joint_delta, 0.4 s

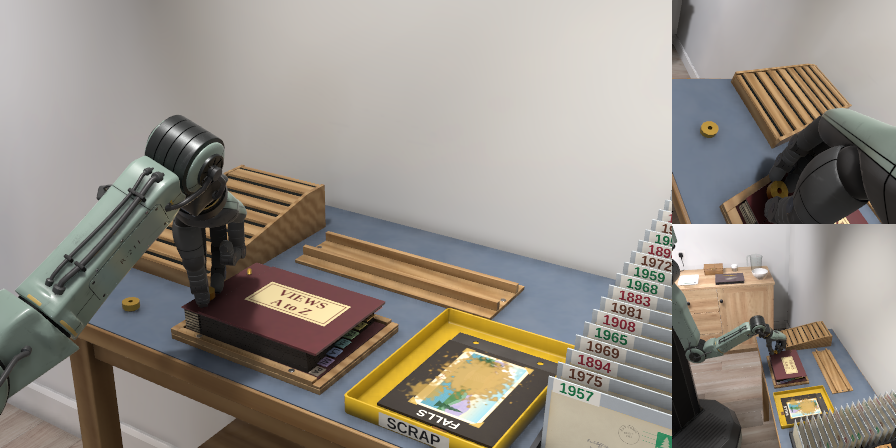R joints -35 5 119 23 -94 -33, 405 340 67, 0 0 -100, 25 97 0, 17, tips 20 38 150, 31 74 151, 8 74 150, -14 49 80. Torso joints 625. Base. Camera 394 -822 666, 14 90 -41, 99 -17 -2

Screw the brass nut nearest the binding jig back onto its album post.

R463473531401543645483t504534485i497483493m499485492r500500496 B500500500
